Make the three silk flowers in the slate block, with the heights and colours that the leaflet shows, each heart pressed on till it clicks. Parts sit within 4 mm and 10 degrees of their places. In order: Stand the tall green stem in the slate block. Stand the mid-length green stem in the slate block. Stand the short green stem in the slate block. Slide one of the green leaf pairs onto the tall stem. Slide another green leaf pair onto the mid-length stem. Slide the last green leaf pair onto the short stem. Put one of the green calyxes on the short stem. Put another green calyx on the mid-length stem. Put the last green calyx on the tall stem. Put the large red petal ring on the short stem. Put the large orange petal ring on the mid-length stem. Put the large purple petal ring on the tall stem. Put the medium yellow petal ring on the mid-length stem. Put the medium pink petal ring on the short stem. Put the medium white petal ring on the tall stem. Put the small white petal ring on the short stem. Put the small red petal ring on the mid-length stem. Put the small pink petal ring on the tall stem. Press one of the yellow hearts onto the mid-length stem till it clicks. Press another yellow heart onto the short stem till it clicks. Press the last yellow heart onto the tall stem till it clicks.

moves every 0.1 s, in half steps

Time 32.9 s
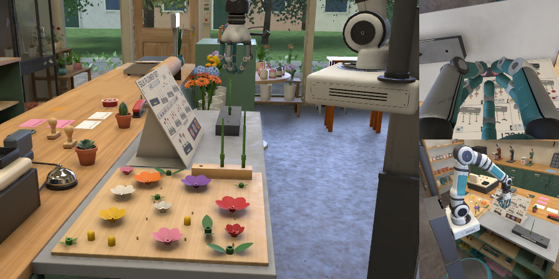C516 R522553637500600501410500456022t500482647i518494647m511515647r489515646l482494647e596432601

R504502369497464500500
R504502369498464499500
R504502369498464499500
R504504369497466500500
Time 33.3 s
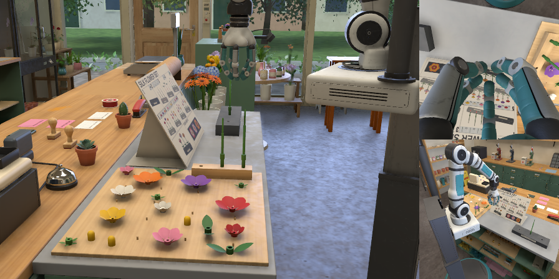C516 R523554608500600501425501434022t500482647i518494647m511515647r489515646l482494647e603430594

R504506369497468500500
R504506369497470500500
R502506370497472500500
R502506370497474500500
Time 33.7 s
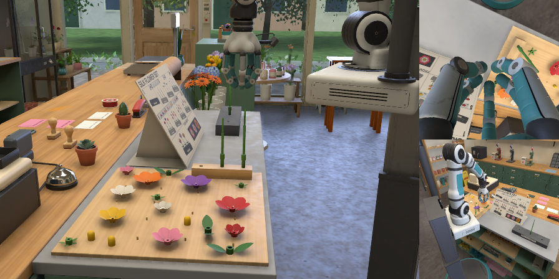C516 R523555579500600501441501419022t500482647i518494647m511515647r489515646l482494647e603430590

R501510375497478500500
R502512383497482500500
R501514410497488500500
R500512443497494500500
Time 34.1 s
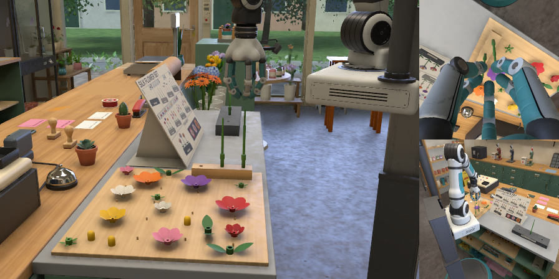C516 R523558557500600501451501413022t500482647i518494647m511515647r489515646l482494647e598431586

R501508473
R501502493497498500500
hold
hold
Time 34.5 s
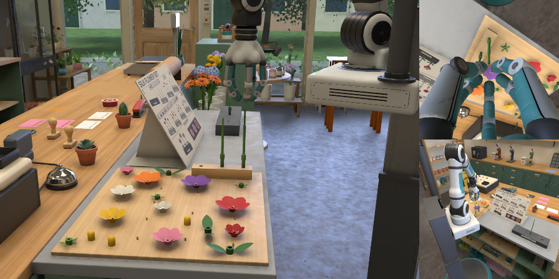C516 R523559555500600500452500412022t500482647i518494647m511515647r489515646l482494647e597431584

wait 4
R502498504
hold
hold
hold
R504506501
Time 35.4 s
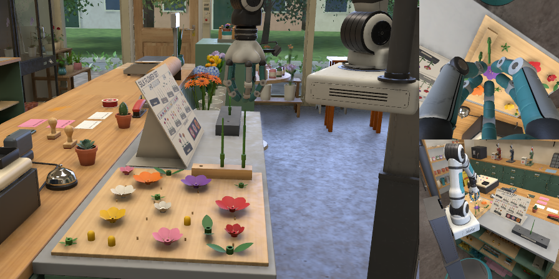C516 R523559555500600500452500412022t500482647i518494647m511515647r489515646l482494647e597431585

R507516503
R507522503
R507528503
R505536504
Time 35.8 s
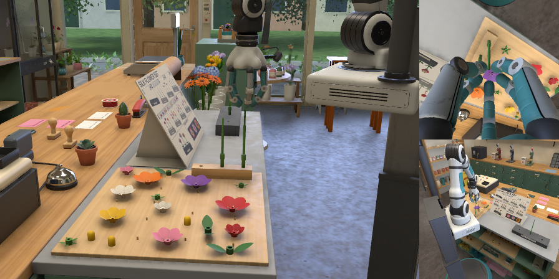C516 R524564556500600500452500412022t500482647i518494647m511515647r489515646l482494647e594432584

R502546501500500500500
R502556501
R502564501
R503566503
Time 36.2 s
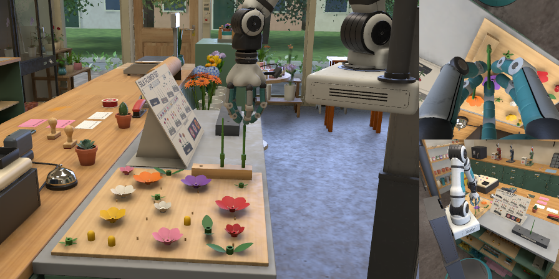C516 R524574556500600500452500412022t500482647i518494647m511515647r489515646l482494647e585435580

R503564503
R503556503
R502546501
R502532501
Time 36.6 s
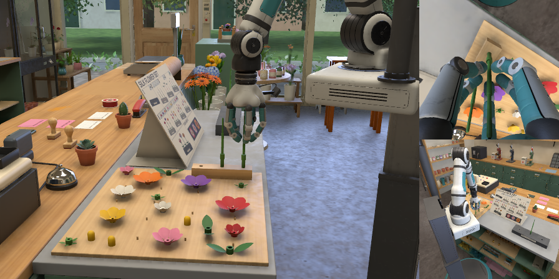C516 R524589556500600500452500412022t500482647i518494647m511515647r489515646l482494647e575440576

R502520501
R503510500
R504502501
hold
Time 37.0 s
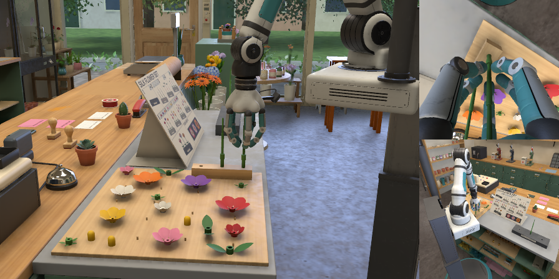C516 R524591556500600500452500412022t500482647i518494647m511515647r489515646l482494647e573441575

hold
Rt500502500i498501500m498498500r501499500l502500500
Rt500505500i495502500m497496500r503496500l505502500
Rt500505500i495502500m496495500
Rt500505500i494502500m496495500r503496500l505502500
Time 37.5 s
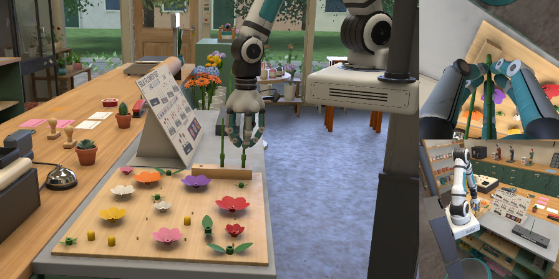C516 R524591556500600500452500412015t500486647i515496647m509512647r491513647l485495647e573441575

Rt500505500i494502500m496495500r503496500l505502500
Rt500505500i494502499m496495499r503496500l505502500
Rt500505500i493502500m496494501r503495500l506502500
Rt500501499i492503501m495493501r504495499l507502501
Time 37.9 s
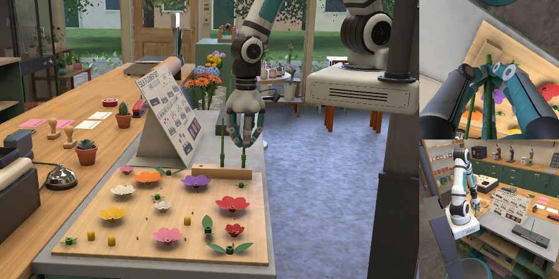C516 R524591556500600500452500412006t500490648i510497648m506509649r493510648l489497648e573441575

Ri498500499m497496500r505493501l508502501
Rt500504498i494502496m495494496r505493500l508503499
R502502501t500508497i488504492m493490492r504494495l510503492
Rt500511495i484506490m490487489r507490490l514505488
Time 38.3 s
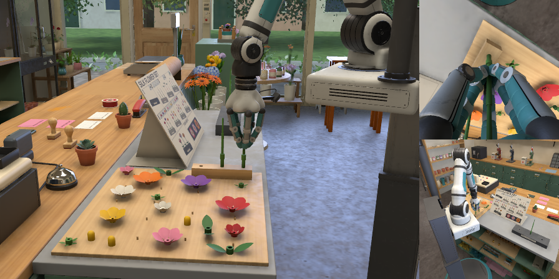C516 R524591556500600500452500412003t500490647i510497649m506507651r495507650l491497651e573441575

Rt500511494i482506489m489485488r508489488l516505487
Ri483505489m490485489l515505489
Rr508489491
hold
hold
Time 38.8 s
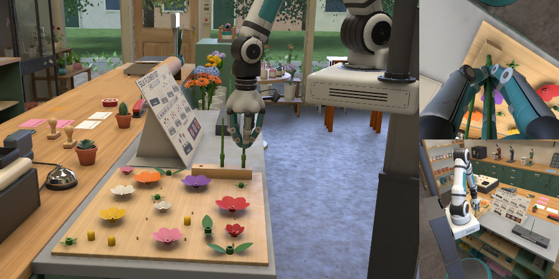C516 R524592556500600500452500412002t500491647i508498649m505507650r495508647l491497648e573441575

R502478501
R502456501
R503438503t500507497i487503493m494488493r505492495l511503493
R503434505t500508496i486504492m493486491r506491494l512503492
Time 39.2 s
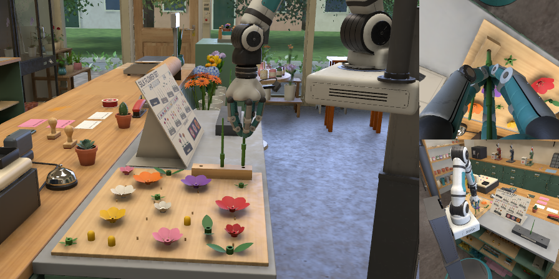C516 R524582556500600500452500412003t500491648i509497649m505507650r494508647l491497648e579438578

R507446523500502500500t500507496i487503492m494487492r505492494
R512460546500506500500t500508495i486504491m493487491r506491493
R518472579500508500500t500507496i487504492m493488492r506492494l511503493
R525478608500512500500
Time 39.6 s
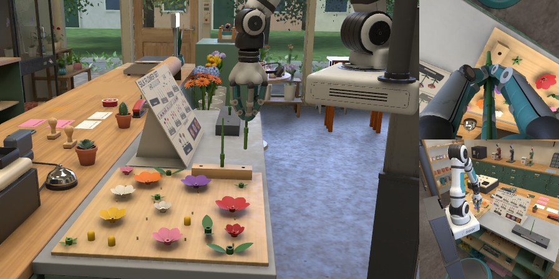C516 R527574568500600499448499415003t500491647i508497649m506507649r494508647l491497648e589433584

R527482625501516498500t500508496i486504492m493487492l512503493
R526488630501518498500t500509495i485504491m492486491r507491493l513504492
R526492630503520500500t500510495i484505490m492485491r507490493l514504492
R525494631503522500500t500510494i483505489m491485490l515504491
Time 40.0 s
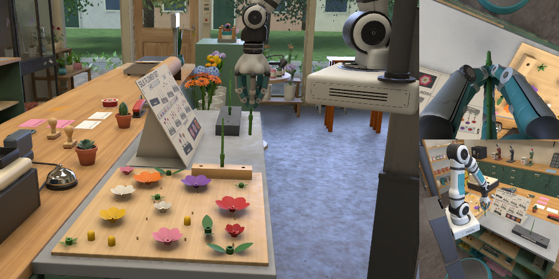C516 R533572596500600499436499423002t500491647i508497649m506507650r494508647l491497648e598431592

R526496632503524500500
R524496633503526500500
R522498634503526500500
R520500634503526500500
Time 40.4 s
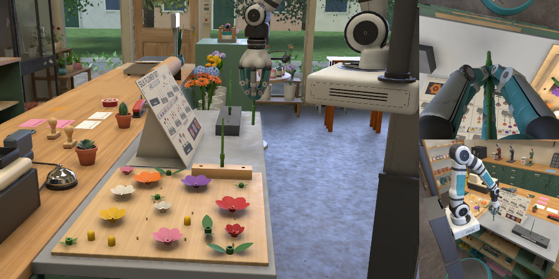C516 R537571621500600499424499435002t500491647i508497648m506507650r494508647l491497648e599431597

R520500634503528500500
R518500633503530500500
R518502633503530500500
R517504635501528498500
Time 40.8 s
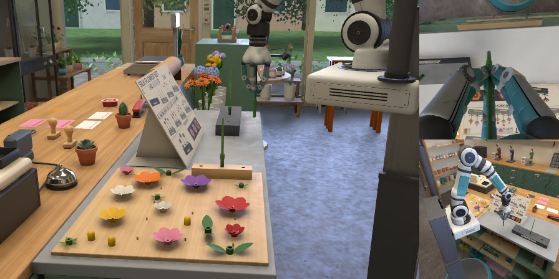C516 R541571653499600499411499455002t500491647i508497648m506507650r494508647l491497648e594433607

R514504635501528498500
R510504634503530500500
R507504634503528500500
R507506634503528500500
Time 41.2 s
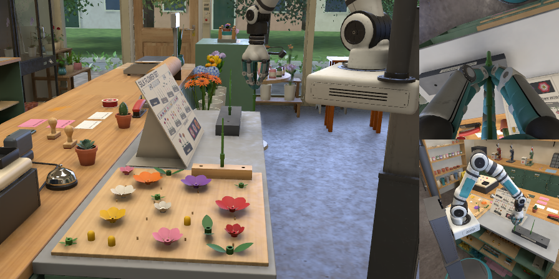C516 R543572682500600499403499474002t500491647i508497648m506507650r494508647l491497648e589439622

R502506633503526500500m492484490l514504491
R498506632503524500500
R491508632501524498500
R485510630501522498500
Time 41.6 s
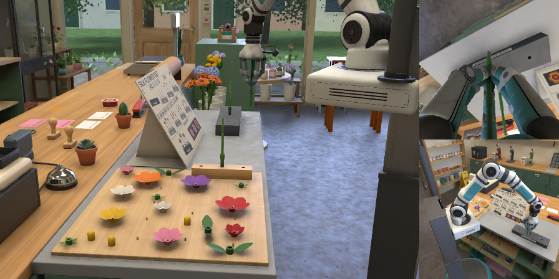C516 R542574711500600499400500493002t500491647i508497648m506507650r494508647l491497648e585449639

R473512628503520500500
R461512621502518501500
R445512602502516501500
R434514578503512500500
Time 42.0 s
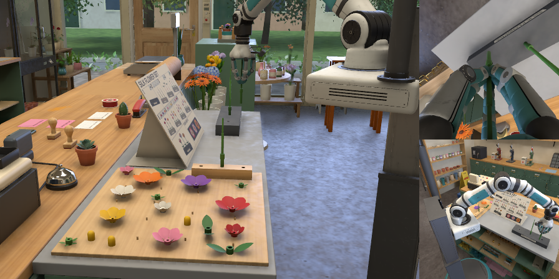C516 R532577735500600499400500506002t500491647i508497648m506507650r494508647l491497648e578467655

R438510545503508500500
R452506518i482506488
R476500504503502503500t500509496i484505490m493485491r506492495l512503493
Rt500507496i486505491m494487492r504493496l510503494
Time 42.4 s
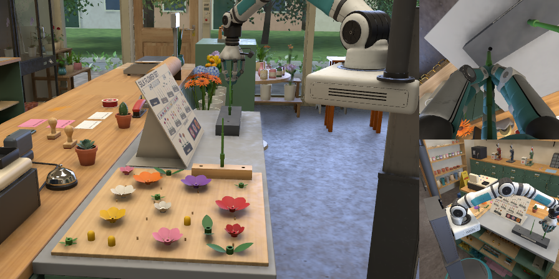C516 R524579740500600500400500509003t500491647i508497648m506507650r494508647l491497648e573478659

R500496497
R500498497t500508495
hold
hold
R501498496
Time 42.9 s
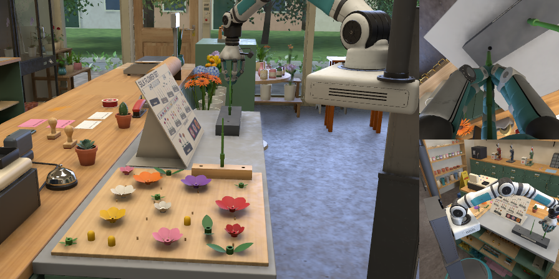C516 R524579740500600500400500509003t500491647i508497648m506507650r494508647l491497648e573478659

hold
R501498496
hold
hold
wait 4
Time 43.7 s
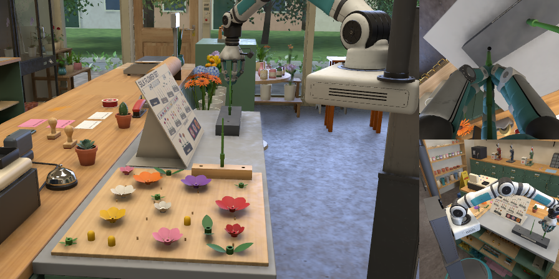C516 R523579739500600500400500509003t500491647i508497648m506507650r494508647l491497648e573477659

R503502497498500499500
R503508497
R501514498497500500500t500508496r505494495l510502494
R501514498497500500500
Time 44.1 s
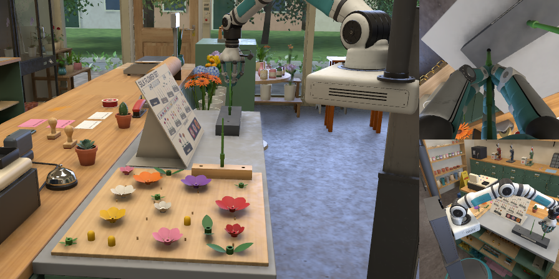C516 R524581739500600499400501509003t500491647i508497648m506507650r494508647l491497648e573479659

R501514498498500499500
R503512497i485505491l510502495
R501512496
R501512498
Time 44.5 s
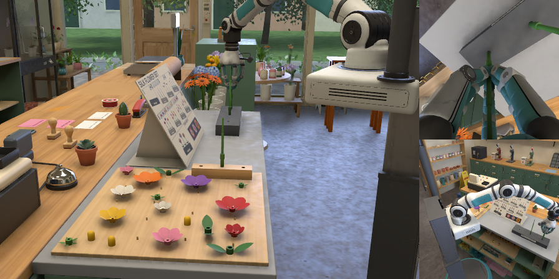C516 R524584739501600498400501509003t500491647i508497648m506507650r494508647l491497648e572481660

R501516498
R501518498
R501520498
R501522498
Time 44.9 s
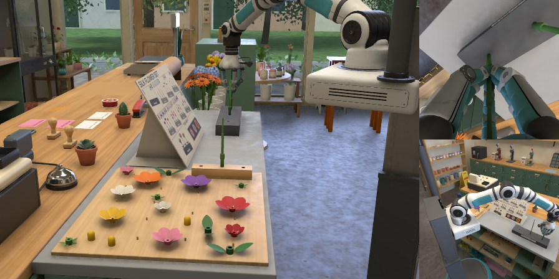C516 R523588739501600498400501509003t500491647i508497648m506507650r494508647l491497648e571484661

R503518497
R503512497
R501508498
R501504498
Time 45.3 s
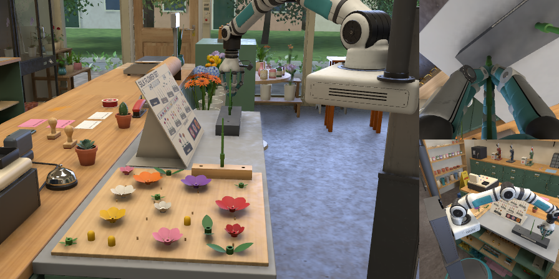C516 R524592739501600498400501509003t500491647i508497648m506507650r494508647l491497648e571485662

Ri485506491m494486492r505493496l511502494
Rt500509495i484506489m493485491r505492495l512503493
Rt500510494i482507488m492484490r506491494l514503492
Rm492483489r507490494
Rt500508496i486505491m494487492r505493495l511502494
Rt500502499i495502498m498495498r502498499l504501499
R501500498t500499500i500500499m500500499r500501500l499500500
R503498497i501500499m501501499r499501500
R503498497t500499499m501501498l499500499
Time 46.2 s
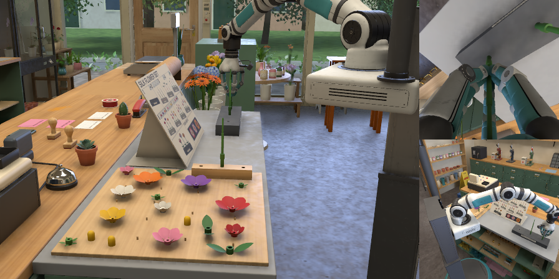C516 R524592739501600498400501509006t500490648i510497648m507508649r493510648l489497649e571485662

R501496498i501500499r499501499l499499499
R501494498t500497499i503499499m502503499r498502499l497499499
Rt500494500i507497499m504506499r496505499l494498499
Rt500492500i509497499m505507499r495507500l493498499
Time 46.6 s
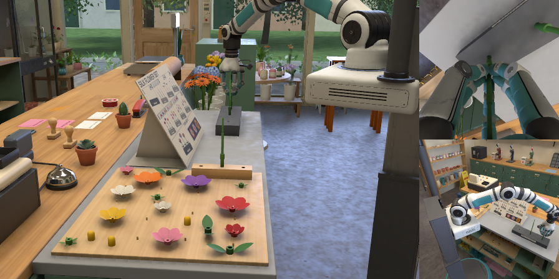C516 R524591739501600498400501509014t500485647i513495647m509512647r491512646l486495647e571485662

Ri506498500m503505499r497505500
Rt500497500r499502500l497499500
R501494498
R501476498
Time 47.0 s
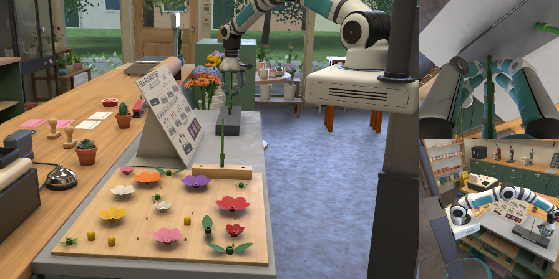C516 R524590739501600498400501509022t500481647i518494647m511515647r489516647l482494647e571485661

R501454498r500499500
R501426496
R501408496
R501398498
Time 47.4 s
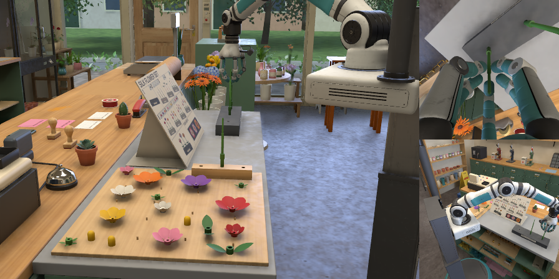C516 R523574739501600498400501509022t500481647i518494647m511515647r489515647l482494647e573478659

R503402497
R502418488500498500500
R499436476500496500500
R495450442500492500500
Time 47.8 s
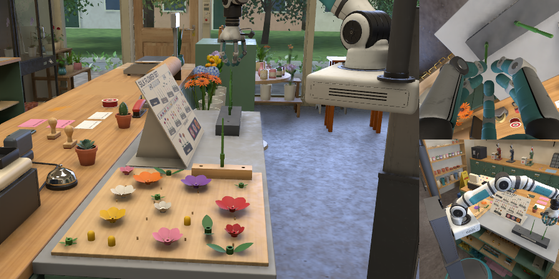C516 R523558736501600498400501506022t500481647i518494647m511515647r489515647l482494647e575469654

R493456407500488500500
R492466383500484500500
R493476373498482499500
R491486372498478499500
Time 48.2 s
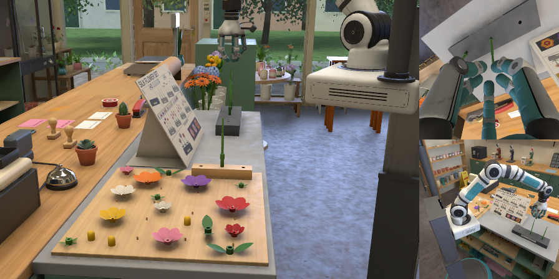C516 R521552710501600499400501494022t500481647i518494647m511515647r489515647l482494647e578452639

R489492370500476500500
R489496370499474502500
R492496370497472500500
R492498370498472499500
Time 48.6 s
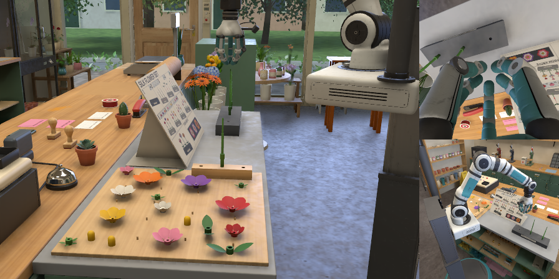C516 R519551682501600499403501474022t500481647i518494647m511515647r489515647l482494647e583441622

R491500372500472500500
R491502372499470502500
R493504373497468500500
R493506373497468500500
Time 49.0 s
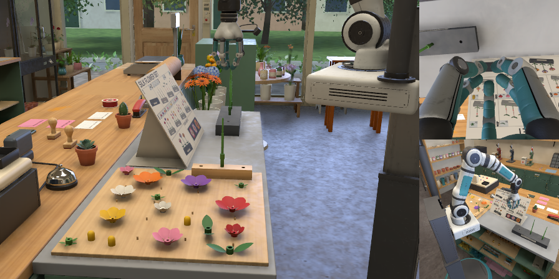C516 R516552654501600500412501453022t500481647i518494647m511515647r489515647l482494647e588435609

R490508373499468502500
R490508373499468502500
R493508373499468502500
R493510373497470500500
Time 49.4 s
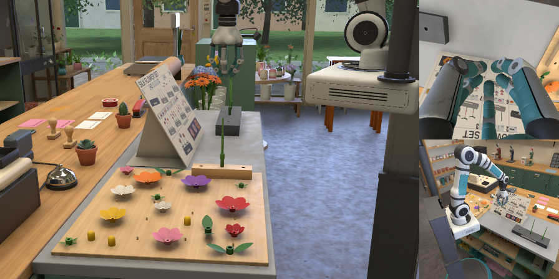C516 R514554626501600500426501433022t500481647i518494647m511515647r489515647l482494647e592433600

R493510373497470500500
R491512374499470502500
R491512374499472502500
R491514374497474500500
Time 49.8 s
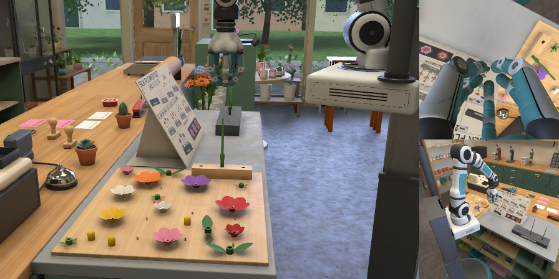C516 R512557598500600501442501419022t500481647i518494647m511515647r489515647l482494647e593432593

R490514373497476500500
R490516373497478500500
R490518376497480500500
R491520382499484502500
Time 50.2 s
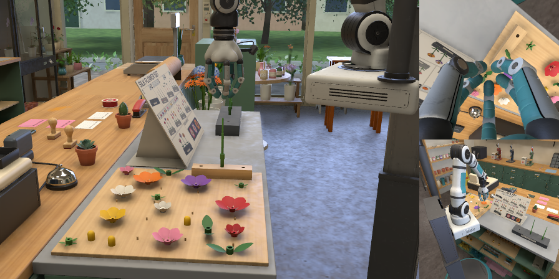C516 R510561571500600501456501410022t500481647i518494647m511515647r489515647l482494647e588434587

R492520393499488502500
R493518422497492500500
R495516455497496500500
R498508480497498500500
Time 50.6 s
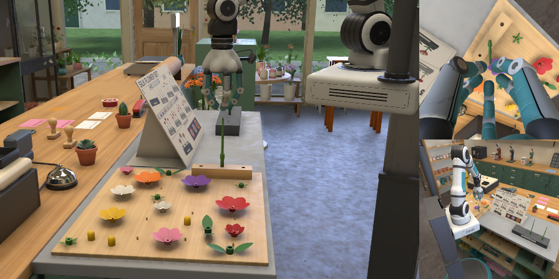C516 R508565556500600501461501408022t500481647i518494647m511515647r489515647l482494647e582436581

hold
hold
R502498501
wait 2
R503498503
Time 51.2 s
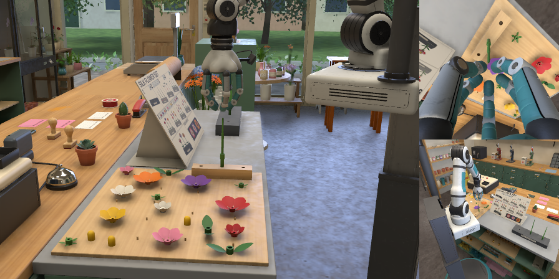C516 R508565556500600500461500408022t500481647i518494647m511515647r489515647l482494647e582436581

R503498505
hold
hold
hold
R506506502
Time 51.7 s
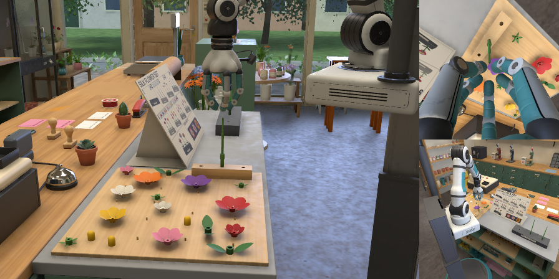C516 R508565556500600500461500408022t500481647i518494647m511515647r489515647l482494647e582436581

R507514503
R509522505
R507528503
R506536502
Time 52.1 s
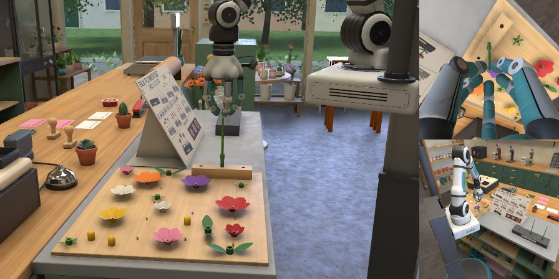C516 R509570557500600500461500408022t500481647i518494647m511515647r489515647l482494647e580437580

R503546503
R502556501
R502564501
R502566501
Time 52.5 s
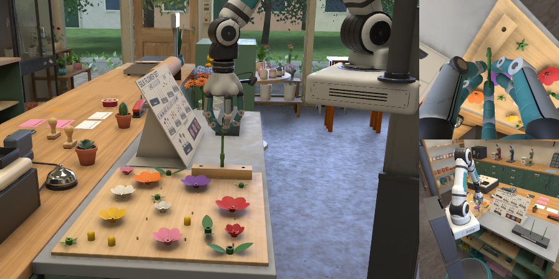C516 R509582557500600500461500408022t500481647i518494647m511515647r489515647l482494647e572441578

R502564501
R502556501
R504546501
R504532501
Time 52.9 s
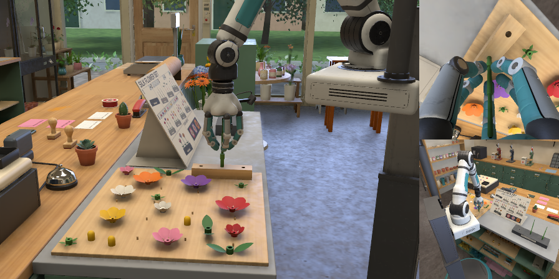C516 R509595557500600500461500408022t500481647i518494647m511515647r489515647l482494647e563447575

R504520501
R502508501
hold
hold
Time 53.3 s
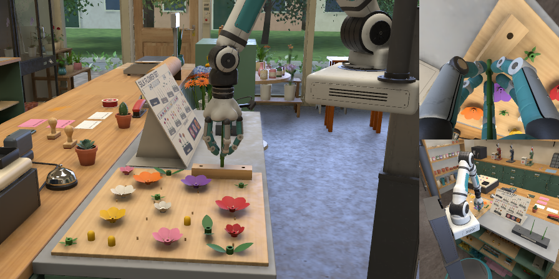C516 R509598557500600500461500408022t500481647i518494647m511515647r489515647l482494647e561449574

Rt500502500i498501500m499498500r501499500l502501500
Rt500506500i495502500m497496500r503496500l505502500
Ri494502500m497496500
Rt500506500i494502500m496495500r503496500l505502500
Rt500506500i494502500m496495500r503496500l506502500
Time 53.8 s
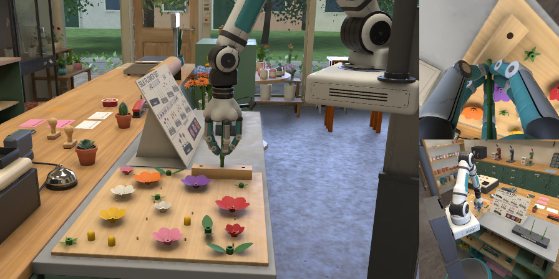C516 R509598557500600500461500408012t500487647i513496647m509512647r491511647l487496647e561449574

Rt500506500i494502500m496495500r503496500l506502500
Rt500506499i492502500m496495499r504495499l506502499
Rt500501499i498501498m495493501r504494500l509502501
Rr505493501
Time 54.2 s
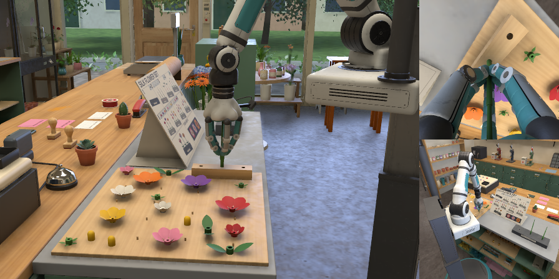C516 R509598557500600500461500408006t500490648i509497649m507508649r493509648l490497650e561449574

Rt500505498i493502497m496495496r505493499l508502498
Rt500509496i487504495m494493492r505494494l509504492
Rt500510495i486504494m493492490r505494491l509504490
Rt500510495i485504492m492490491r505493491l511505490
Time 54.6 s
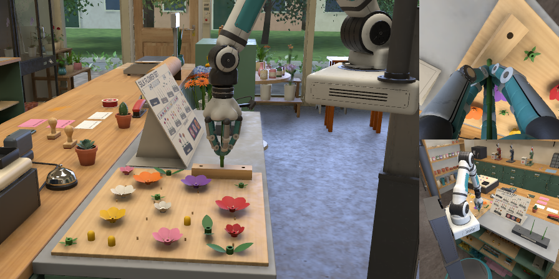C516 R509598557500600500461500408003t500491647i509498649m506508648r494508649l491497649e561449574

Ri485504492m492489492r507490492l513504491
Rt500510495i484503492m492487491r508489492l514504491
Rt500510494i484504491r509488492l515504491
hold
R502498501
R502482501
